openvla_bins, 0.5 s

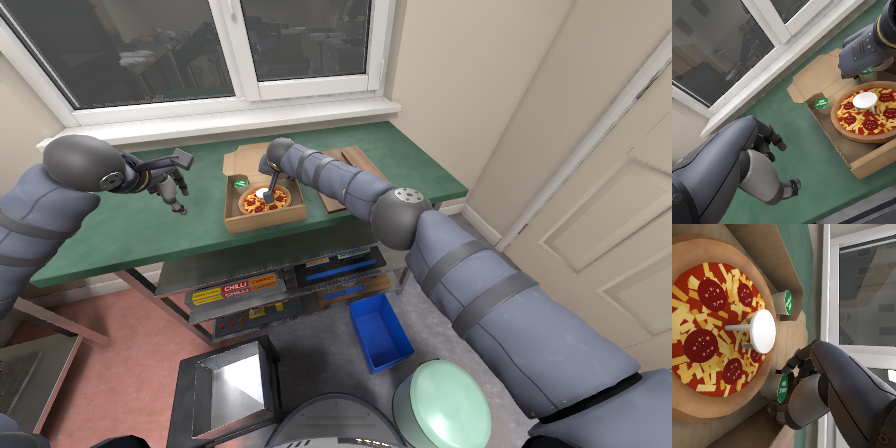R -169 -151 721, 26 11 96, -92 -29 28, 28, tips 15 17 124, 15 76 125, 6 44 74, -10 41 65, -21 39 59. L -351 -55 514, -5 57 82, 28 80 -53, 27, tips 15 -18 124, 15 -76 125, 6 -44 74, -10 -40 66, -21 -39 60. Base. Head 0 46. Camera 444, 0 -70 -72

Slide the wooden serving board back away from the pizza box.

136 100 94 118 134 149 172 128 106 127 128 148 128 128 128 128 128 127 128 128 128 128 128 128 128 128 128 128 39 128 123 127 128 134 127 128 128 126 128 128 126 128 128 127 128 128 128 128 128
